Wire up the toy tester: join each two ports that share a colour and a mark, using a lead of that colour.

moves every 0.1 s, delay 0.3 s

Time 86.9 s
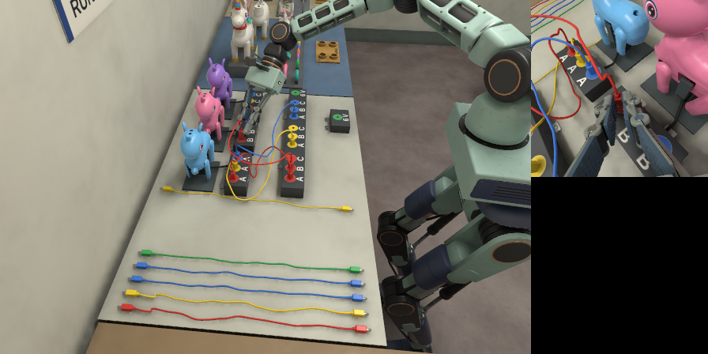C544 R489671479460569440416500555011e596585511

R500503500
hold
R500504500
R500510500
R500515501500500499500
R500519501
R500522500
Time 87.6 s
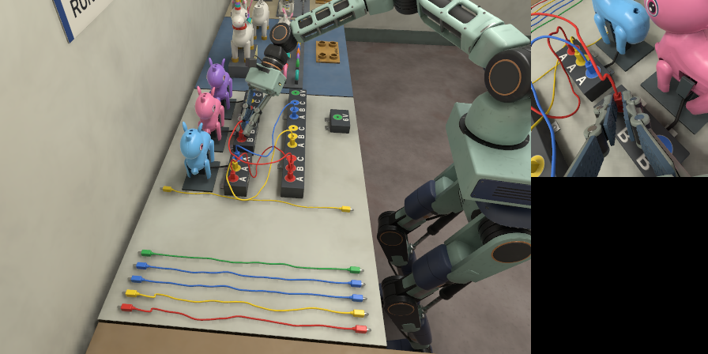C544 R489672479460569439416500555011e596586511

R500519500
hold
hold
hold
R500509500
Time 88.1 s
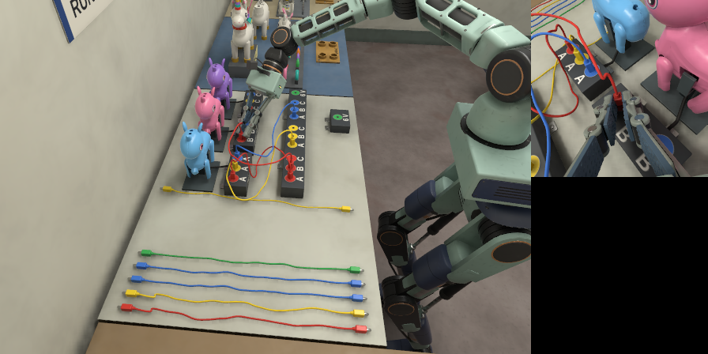C544 R489674479459567438416500555011e596590512

R500501500
R501499500
hold
R501499501
hold
hold
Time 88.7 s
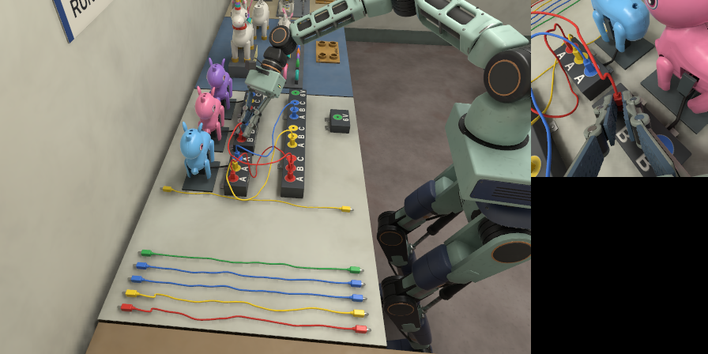C544 R489674479460569439416500555011e596587511

R501499501500500500515
hold
hold
hold
hold
hold
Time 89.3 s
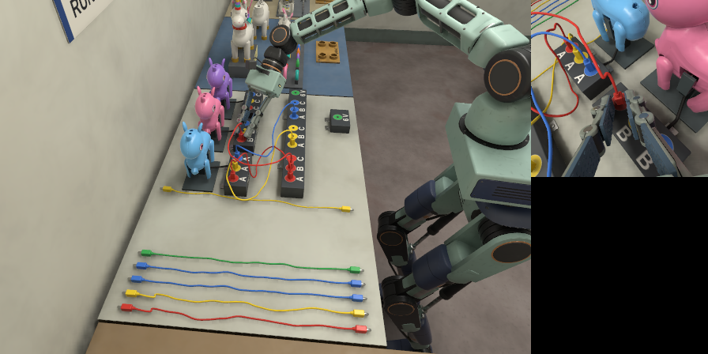C544 R490673479460569440417500555025e596587511

R505490507
R510478514501500499500
R512462517503502498500
R510451510506503495508e514455493
R503445496512506492500e502436477
R494446478515510488500
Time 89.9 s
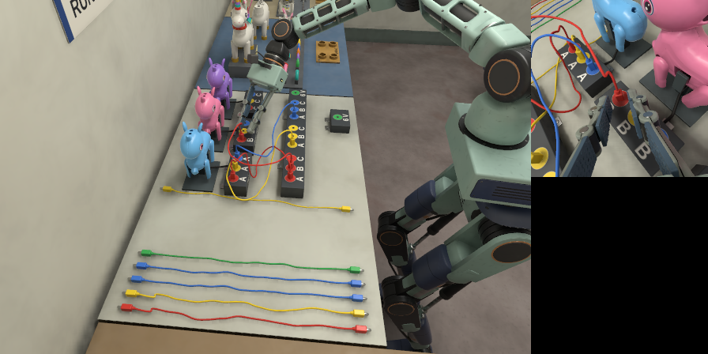C544 R492669482460570440417500555026e598583512

R485453463514512487500
R480462455513513489500
R476470450510515491500
R475477447507515492500
R474483447504515494500
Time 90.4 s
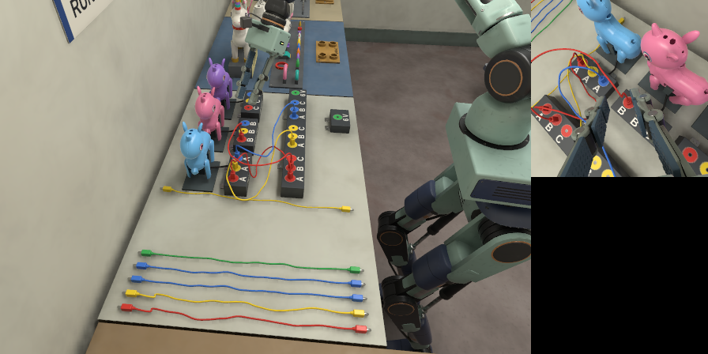C544 R491641476466586462426501567034e597550495

R473488446503516496500
R473492445502516498500
R471496443501515499500
R471501445499515501500
R471505445499515503500
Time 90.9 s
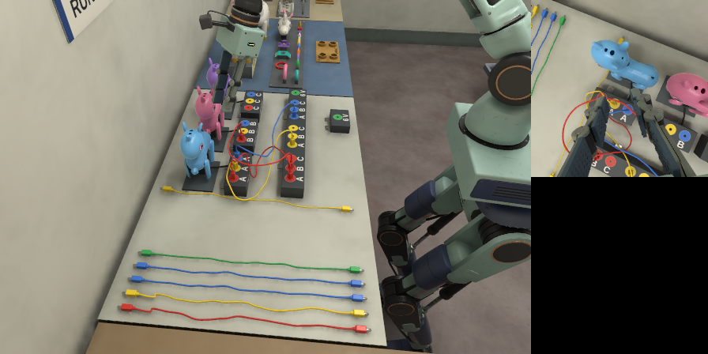C544 R477629448471594482448500585034e581537466

R473510447499514504500e480513464
R472516448499514506500e480516464
R472524451498514508500
R474530453498513510500
R476537458499512512500
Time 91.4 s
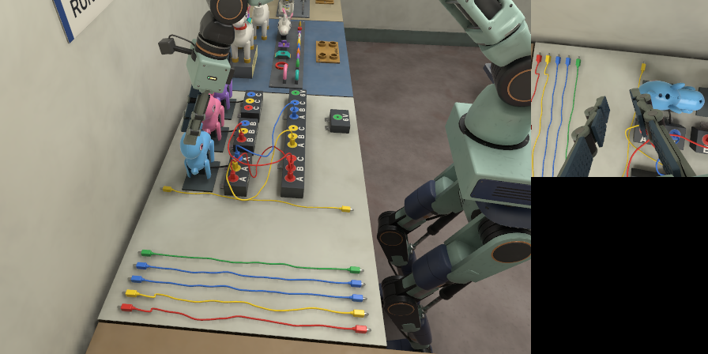C544 R461630418466594491474500597034e568542444

R476543462499511514500
R478549466499510515500
R481552471500508515500
R485552477500506514500
R489547484500505512500
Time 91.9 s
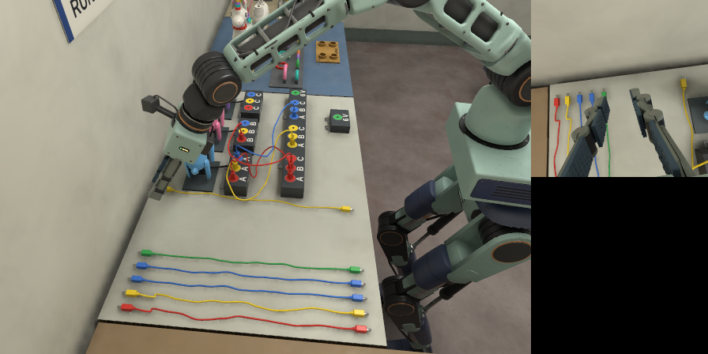C544 R447648393448586500498499600034e559553421

R494538491500503508500
R497528496501501504500
R498516501
R500506502500500501500
hold
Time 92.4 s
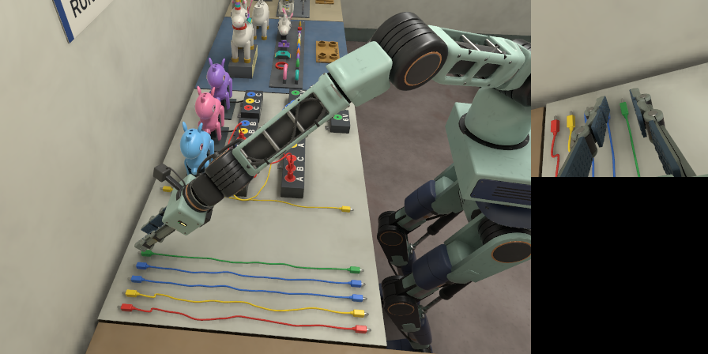C544 R439673381431572506509500600034e559572394

R500500501
hold
hold
hold
hold
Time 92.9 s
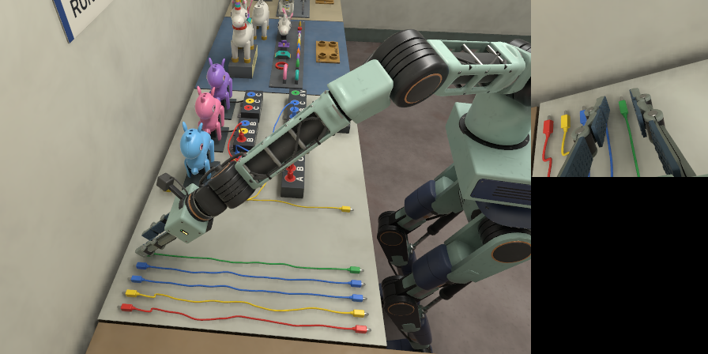C544 R439677382430571507509500600034e559576391

R501507501500500500494
R501514501500501499490
R500517500
R500515500
R501511500
R500506500
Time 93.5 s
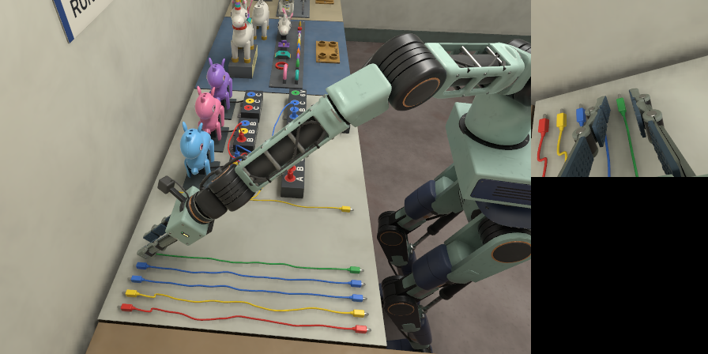C544 R439680382430571507510499600029e558578390

hold
hold
R500502500500500500490
R500502500500500500490
R500502499500500500479
